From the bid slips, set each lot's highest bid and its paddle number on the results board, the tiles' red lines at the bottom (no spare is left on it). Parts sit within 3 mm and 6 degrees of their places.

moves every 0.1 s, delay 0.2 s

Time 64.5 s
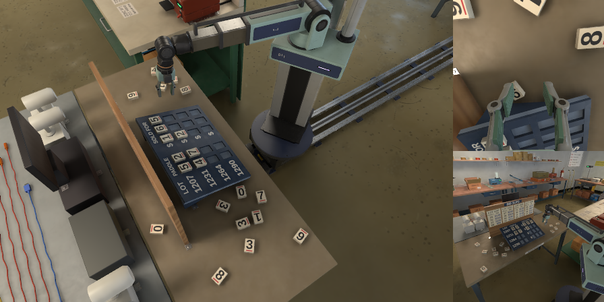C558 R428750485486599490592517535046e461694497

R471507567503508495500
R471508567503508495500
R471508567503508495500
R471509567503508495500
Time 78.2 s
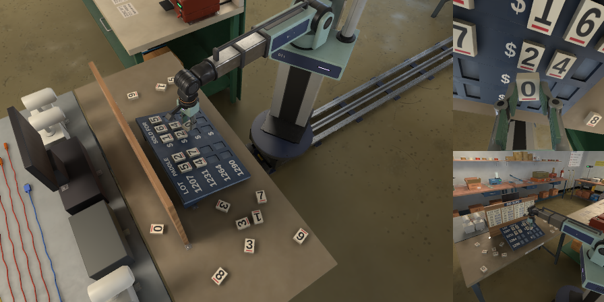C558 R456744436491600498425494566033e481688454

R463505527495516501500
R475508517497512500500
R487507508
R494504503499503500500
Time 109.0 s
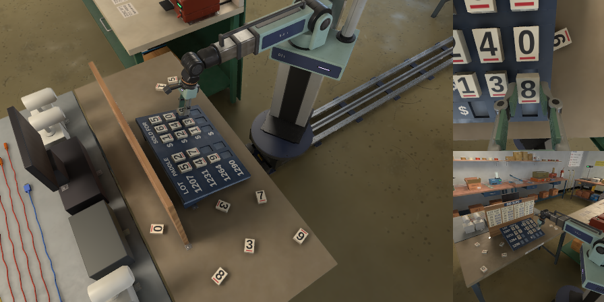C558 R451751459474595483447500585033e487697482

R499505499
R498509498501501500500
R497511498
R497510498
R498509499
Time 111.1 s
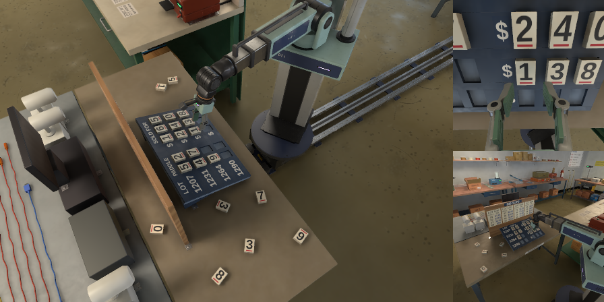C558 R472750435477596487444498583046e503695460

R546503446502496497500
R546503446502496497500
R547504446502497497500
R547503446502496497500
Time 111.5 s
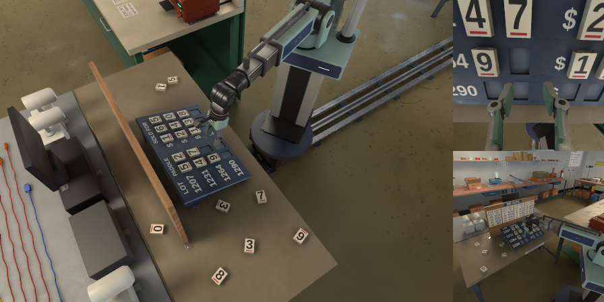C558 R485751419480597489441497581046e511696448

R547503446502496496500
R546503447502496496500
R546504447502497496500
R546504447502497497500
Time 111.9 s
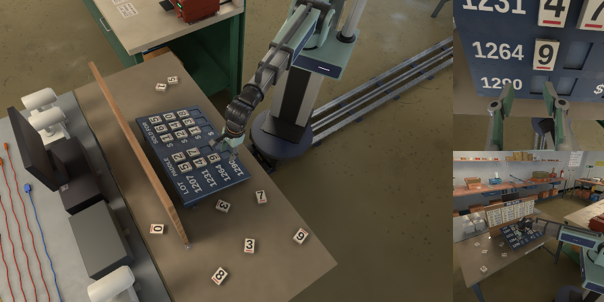C558 R501752401484598491438497578046e521696430

R547503446502496497500
R547503446502496497500
R547503446502496497500
R546503446502497497500
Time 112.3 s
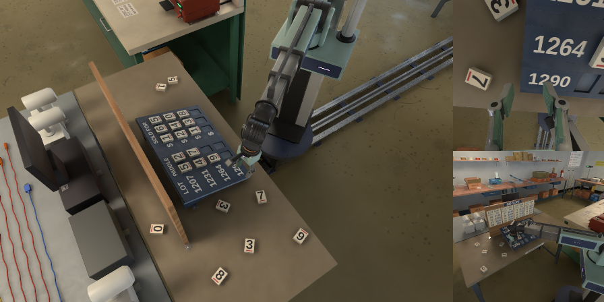C558 R516753383487599493434497576046e532697413

R546503446502497497500
R546503446502496496500
R546503446502496496500
R546503446502496496500
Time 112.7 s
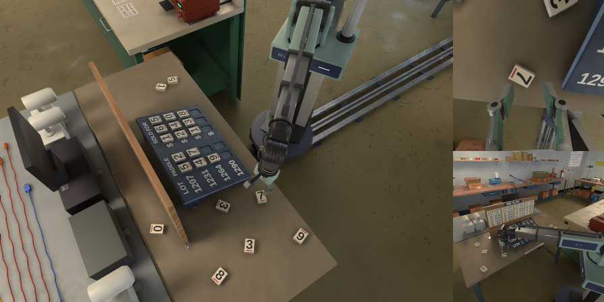C558 R531754365491599495432497573046e542697394

R547504447502497497500
R547505447502497497500
R546506447502496497500
R544508448502496497500
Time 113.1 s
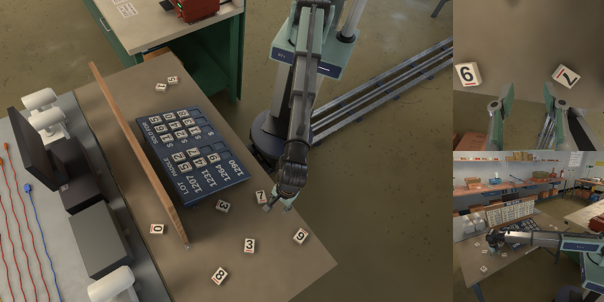C558 R549756345495600498428498570046e556698371

R541510453502497497500
R531513464501497497500
R521513477
R510510488
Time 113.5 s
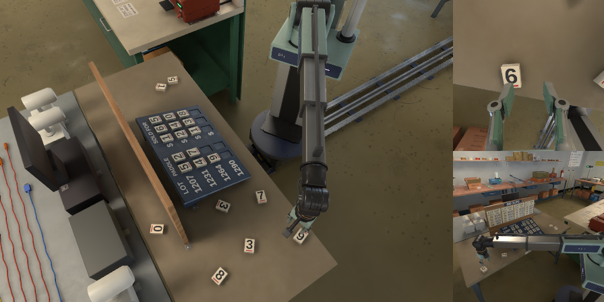C558 R562759329498600500425499567046e566701354

hold
hold
hold
hold
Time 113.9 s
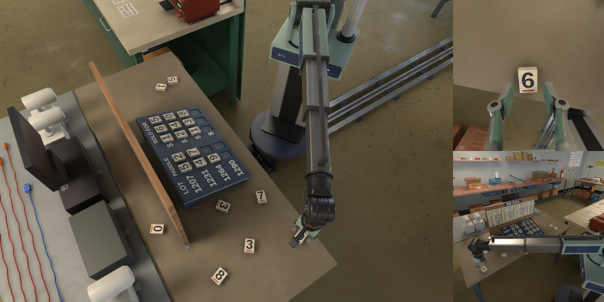C558 R565761326499600500425500566046e568703351

R500509500
R500518500
R501522500
R501520500
R500513501
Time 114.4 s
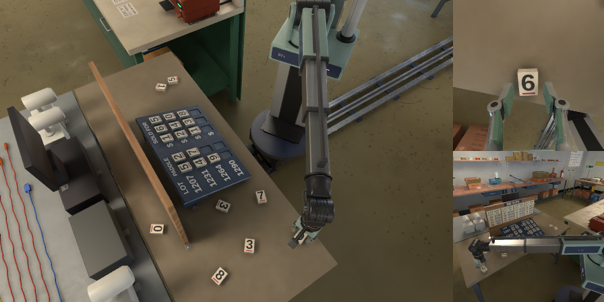C558 R565765326500600500425500566046e568705351

R500507500
hold
R500500500500500500460
R500500500500500500460
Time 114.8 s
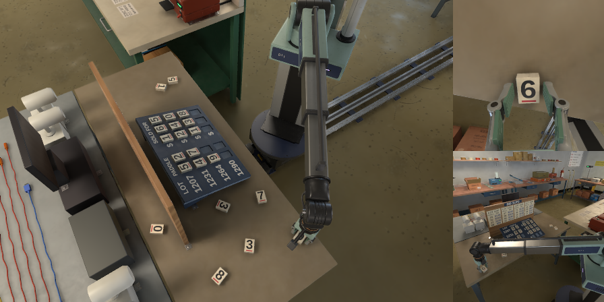C558 R565769326500600500425500566046e568710351

R500500500500500500460
hold
R500500500
hold
R500500500500500500460
R500500500500500500490
R500499500500500500490
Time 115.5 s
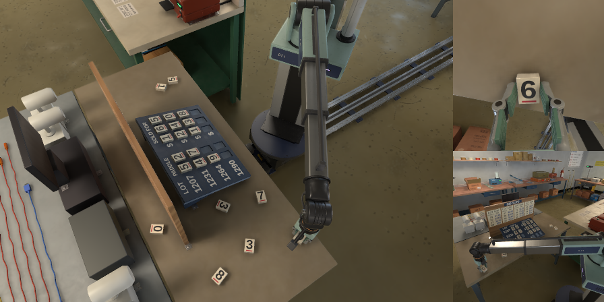C558 R565769326500600500425500566033e568710351

R499493501500500500490
R497485504
R489480515500501500500
R479478528500502501500
R468481542499503502500
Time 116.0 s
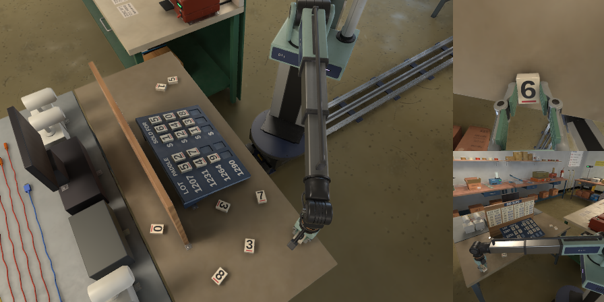C558 R564766327500600500425500566033e567707353

R461484551498504503500
R457488556497505505500
R457491557496505505500
R457493557496506506500
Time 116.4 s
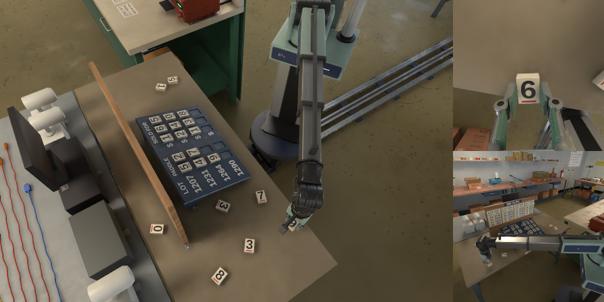C558 R556761338498600499427499568033e561703364

R456494557496506506500
R456494557497506505500
R456494558497506505500
R456494558496506505500
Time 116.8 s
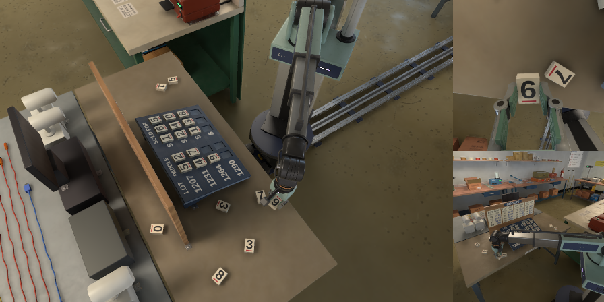C558 R542758357492599494431498573033e552700385

R456494558496506505500
R456494557496506505500
R456494557496506505500
R456494557496506506500
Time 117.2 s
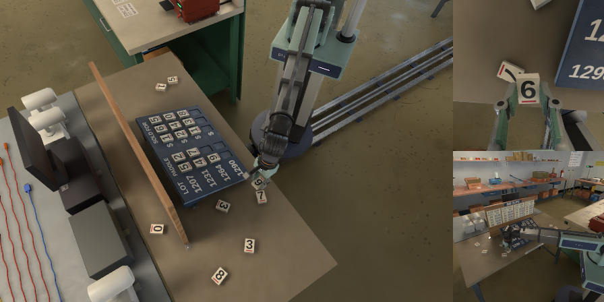C558 R527756377486599491437498577033e543699406

R457495557496506505500
R457498555496506505500
R459502550496505505500
R467506538496504504500
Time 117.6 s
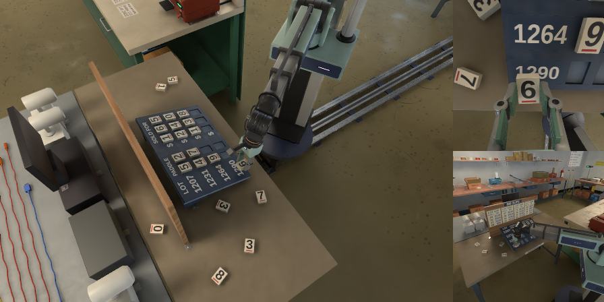C558 R512754396480597487442499582033e534698426

R477508525497503503500
R488507512
hold
R498501501
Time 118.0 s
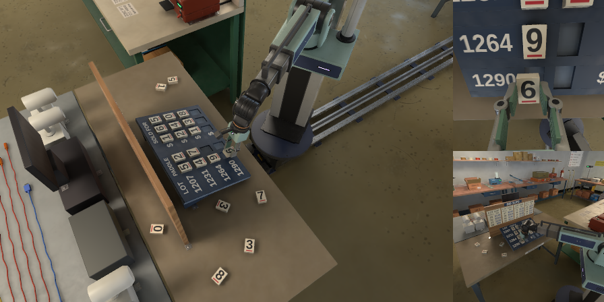C558 R501755410475595484446500584033e528700440

hold
hold
hold
R499504500
R497509499
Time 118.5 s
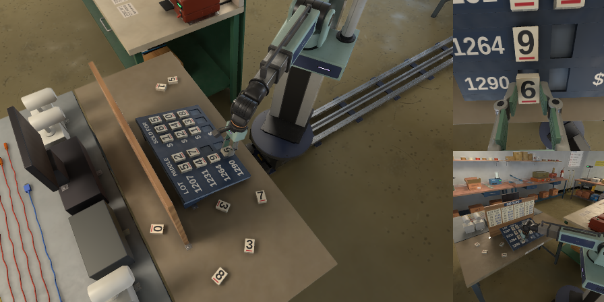C558 R499756411474595484447500585033e527701442

R496511499
R497510498
R498509498
R498507499501500500510
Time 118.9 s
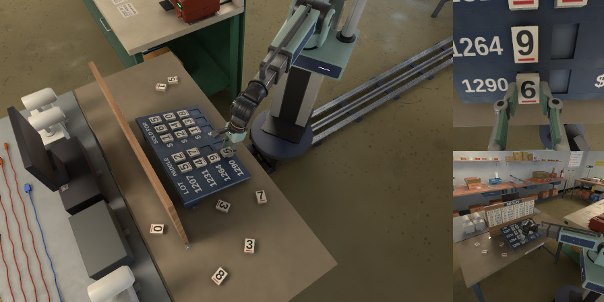C558 R499758411474595484447500585033e526703441

R499505499501500500506
hold
R500501500
R500499500
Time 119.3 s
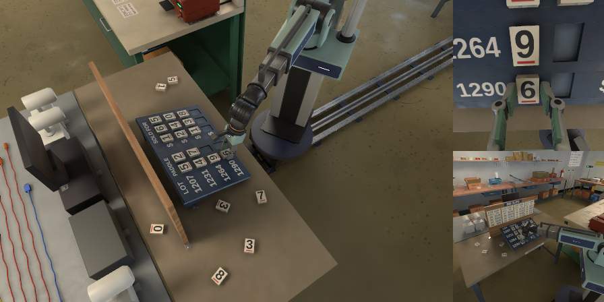C558 R498761410474595484447500585042e526705440

R502493500
R503486498
R504481486
R503479470500499500507
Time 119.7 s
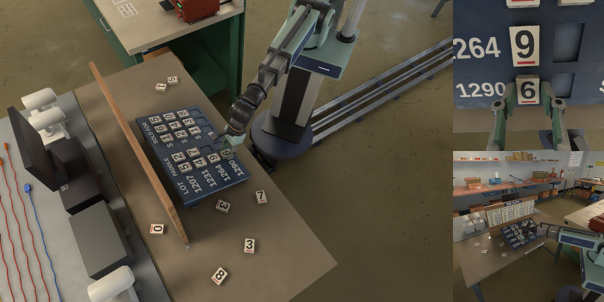C558 R498761410474595484447499585039e526705440

R501481451501498499500
R500484439501496499500
R498487432501495498500
R498490430502494498500
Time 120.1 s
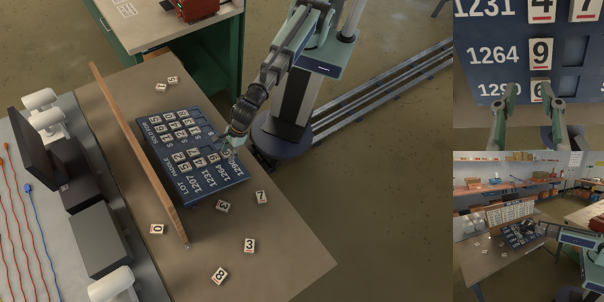C558 R499754402474595484446499584041e526699433

R497492428502494498500
R497494428502494498500
R497496428501495498500
R497498429501495498500
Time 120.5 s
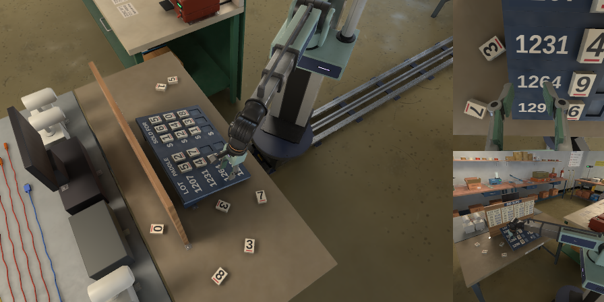C558 R498750376477596485441499580046e521695404

R497500429501494498500
R497502428501494498500
R497504428501494498500
R496506428501494498500
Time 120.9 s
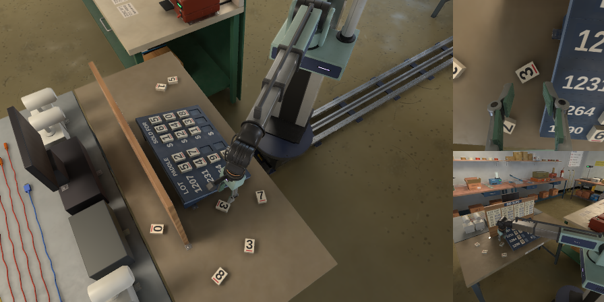C558 R497749353481597485436499576046e518694381

R496508429502494498500
R497510429501494498500
R497511429501494498500
R497513430501494498500
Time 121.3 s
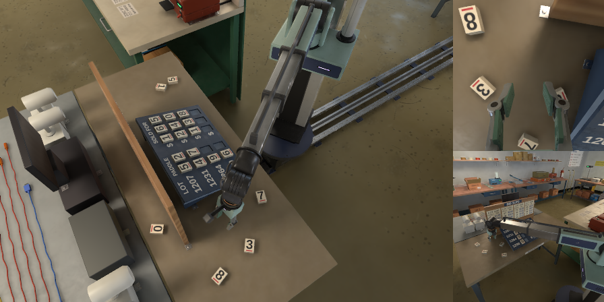C558 R496751332484598486431499572046e515695363

R496515433501494498500
R496517438501495498500
R497517453500496499500
R498515469500497499500
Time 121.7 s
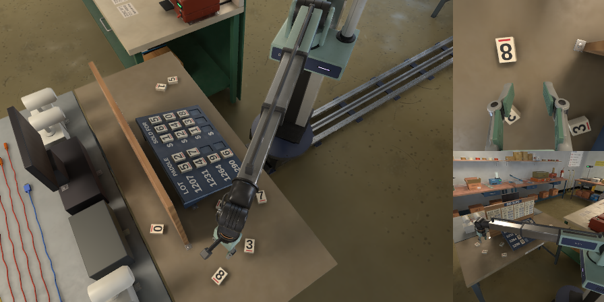C558 R494755308487598487426499568046e511699339

R499511485
hold
R499502498
hold
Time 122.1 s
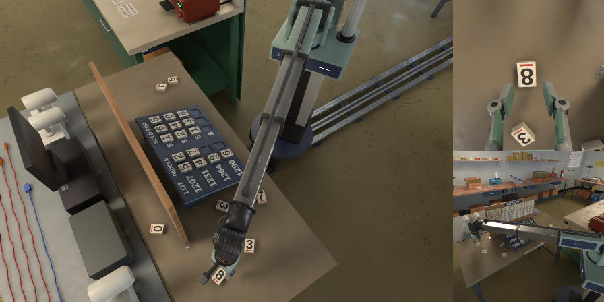C558 R493760295489598487424500565046e509703326

hold
hold
R499509499
R498517497
R497522497
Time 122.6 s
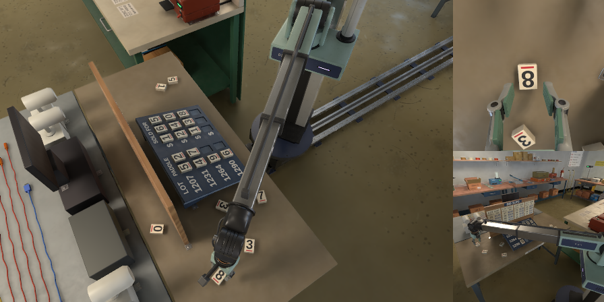C558 R493761295489598487424500564046e508704326

R497520497
R499513498
R500507499500500500460
R500503500500500500460
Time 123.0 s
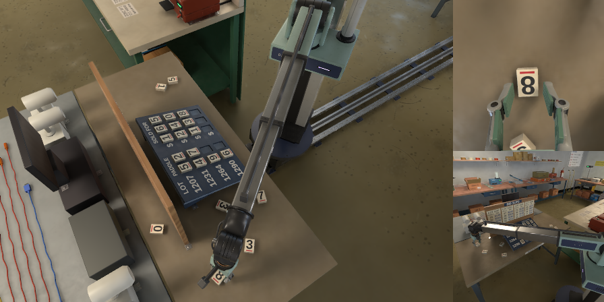C558 R492767294489598487424500564046e508709325

R500501500500500500460
R500500500500500500460
hold
R500500500
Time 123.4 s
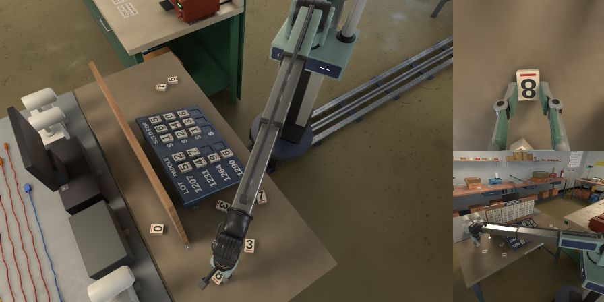C558 R492768294489598487424500564033e508711325

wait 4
R500499500
R501493502
R502485506500499500500
R502476519501495501500
R501470534501490502500
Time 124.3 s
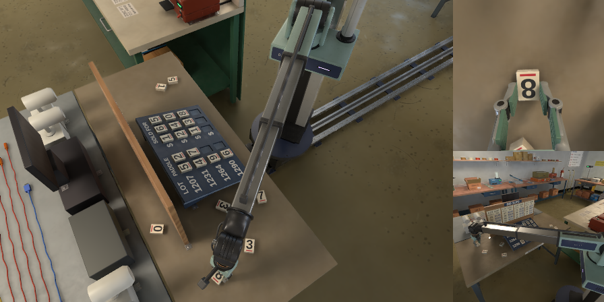C558 R493767294489598487423500564033e508709325

R500469547503481503500
R500470556504472504500
R500474560505464504500
R500476562506460505500
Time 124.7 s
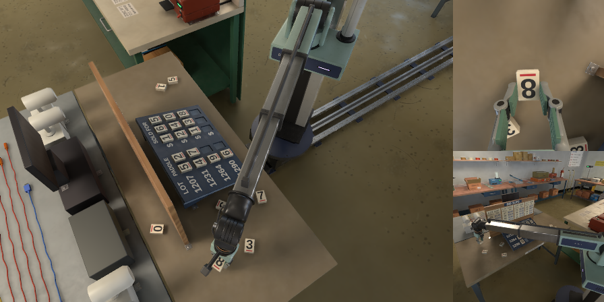C558 R493758305488598487415497553033e509703334

R499476563506459505500
R499477563506458505500
R499480563506458505500
R499481564506458505500
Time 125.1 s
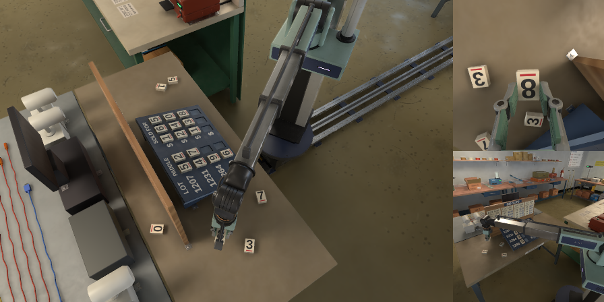C558 R493750326488599488401490511033e509695353

R499484565506458505500
R499487565506458505500
R499491566506458505500
R498495566506458505500
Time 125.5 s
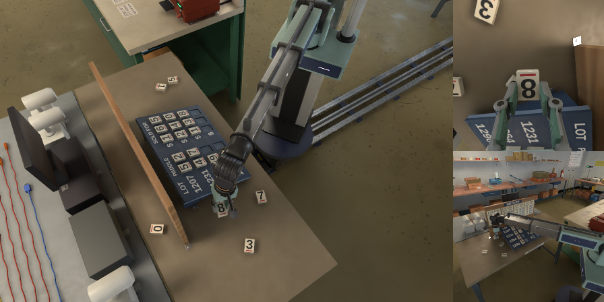C558 R493743347489599489408485463033e510689374

R499498567506458505500
R499502567506458505500
R499505566506458504500
R499508566507458504500
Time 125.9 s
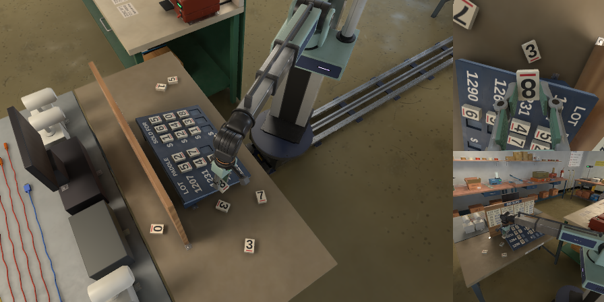C558 R492742372488599490442485420033e511687400

R498511566507458504500
R499513566506458504500
R498514566506458504500
R499515564506458504500
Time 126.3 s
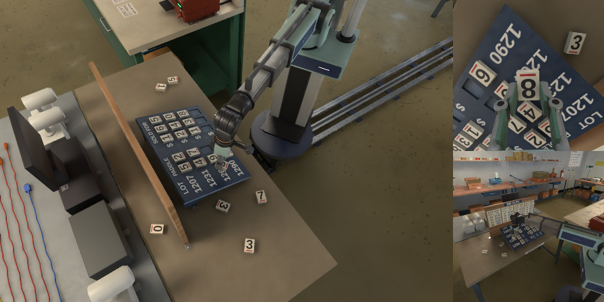C558 R492745391488599491481489402033e512689415

R498517561506458504500
R497518554506460503500
R496518541505468503500
R496516526504477502500
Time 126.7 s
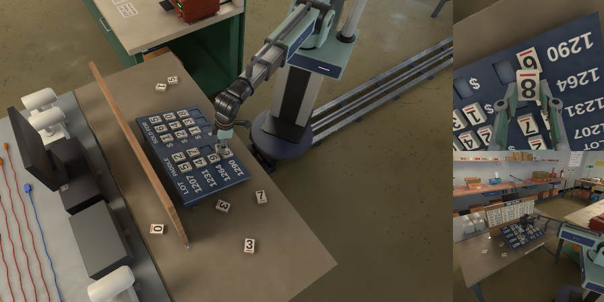C558 R491750413488599492529495404033e513693435

R498510512502487501500
R499505504
hold
hold
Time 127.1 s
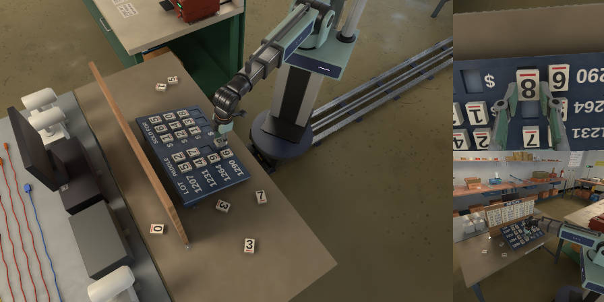C558 R491755421488599492552500415033e513698445

hold
R499504500500500501500
R498509500
R497511499
R497510499
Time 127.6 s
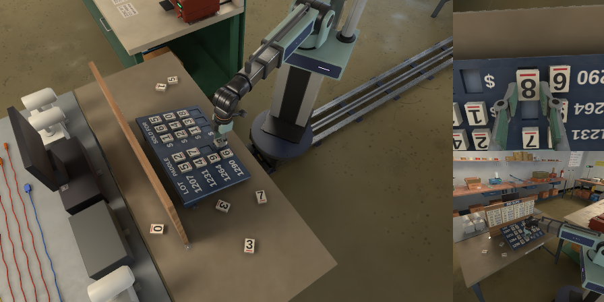C558 R490756421488599492553500415033e513699445

R497508498
R498507499500500500510
R498506499500500500506
hold
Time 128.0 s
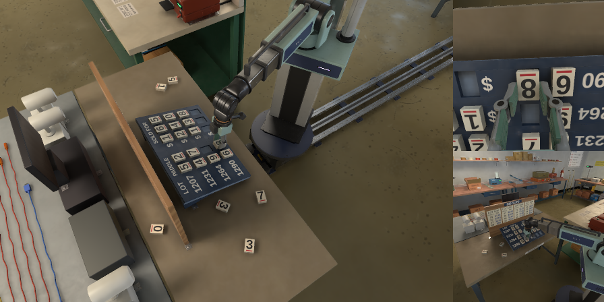C558 R490759421487599492553500415033e512701445

R500501500
R501499500
R501492500
R502485497
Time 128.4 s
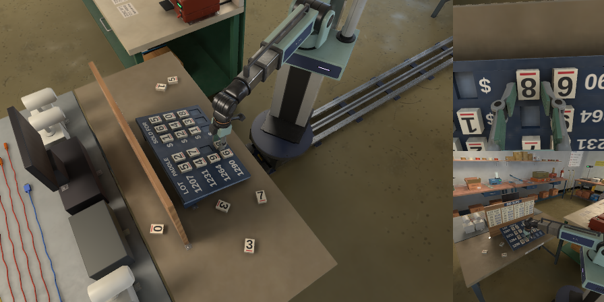C558 R489760421487599492553500415039e512702445

R503479487500502500500
R504476473500504500507
R505476459500510498500
R505478449499515497500
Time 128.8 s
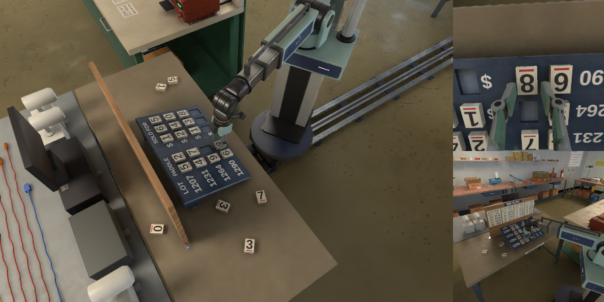C558 R490756420487599492552500415039e512699444

R504481444499519496500
R504484441499521496500
R504485440500522496500
R504486440500522496500
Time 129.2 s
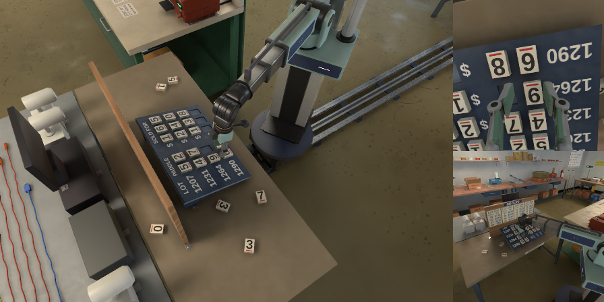C558 R491749405489599494540498408046e511693429

R504488440500522496500
R504490440500522496500
R503496440500522496500
R504503440500522496500
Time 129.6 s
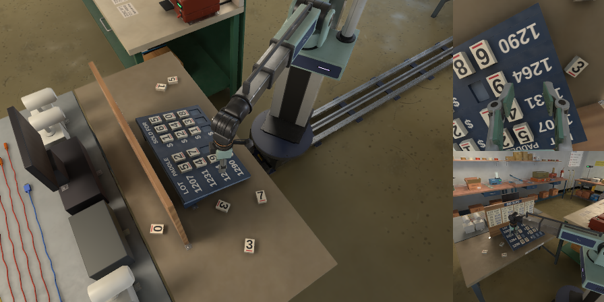C558 R492744385492600496515497401046e509688408

R503516446501522496500
R503528454501522497500
R502539467501522497500
R502543478501521497500
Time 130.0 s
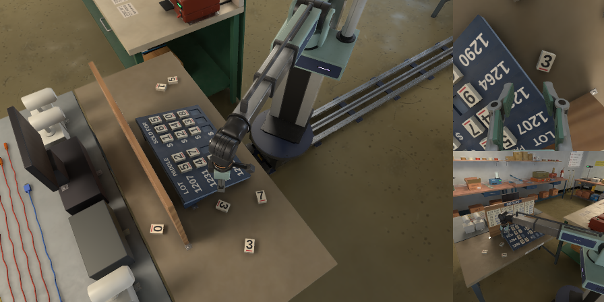C558 R493745363496600499486498401046e507691384

R501536489501517498500
R501527495500512498500
R500515499
R500507500
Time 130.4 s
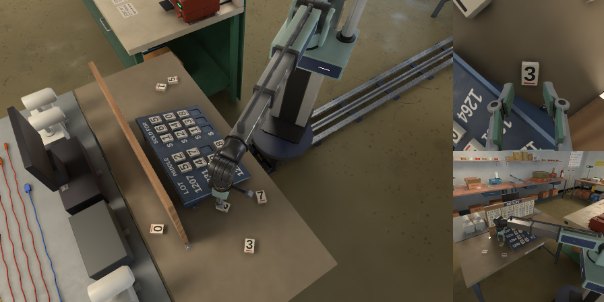C558 R494757356499600500466500406046e506700378

hold
hold
R500509500
R499518500
